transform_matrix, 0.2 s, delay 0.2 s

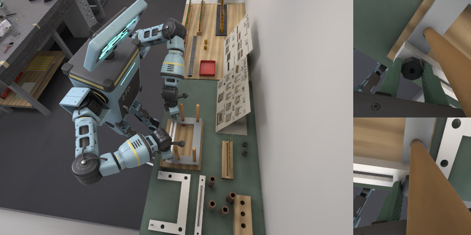R 434 -286 140, 0 0 -100, 56 -83 0, 29. L 381 -42 141, 0 0 -100, 57 -82 0, 30. Base. Camera 678 -568 1084, -25 46 -85, 94 34 -9
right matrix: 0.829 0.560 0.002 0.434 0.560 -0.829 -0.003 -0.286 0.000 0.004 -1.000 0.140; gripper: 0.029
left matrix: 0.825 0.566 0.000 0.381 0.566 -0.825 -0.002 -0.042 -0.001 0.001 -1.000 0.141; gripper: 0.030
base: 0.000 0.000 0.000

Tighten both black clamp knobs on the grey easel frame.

right matrix: 0.959 -0.282 -0.002 0.434 -0.282 -0.959 -0.004 -0.286 -0.001 0.004 -1.000 0.141; gripper: 0.000
left matrix: 0.961 -0.276 -0.002 0.381 -0.276 -0.961 -0.001 -0.042 -0.002 0.002 -1.000 0.141; gripper: 0.000
